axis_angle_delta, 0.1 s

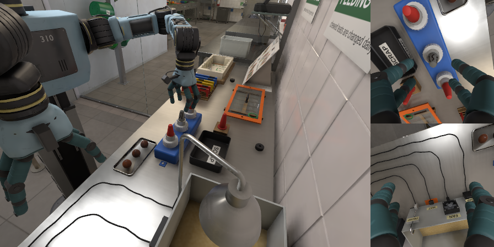R 508 -140 244, 0 0 -100, 0 100 0, 112, tips 19 -66 131, 19 66 131, -19 66 131, -19 -66 131. L 444 295 173, 0 0 -100, -99 16 0, 57, tips 19 37 131, 19 -36 131, -19 -36 131, -19 36 131. Camera 797 -175 515, -47 65 -60, 79 61 5

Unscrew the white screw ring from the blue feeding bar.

right position: 0.0 0.0 0.0; rotation: 0.41 0.01 -0.91 0.1
left position: 0.0 0.0 -2.1; rotation: 0.00 0.00 -1.00 35.5; gripper: 5.9; thumb: 0.0 0.0 0.0; index: 0.0 -0.2 0.0; middle: 0.0 -0.2 0.0; ring: 0.0 0.2 0.0
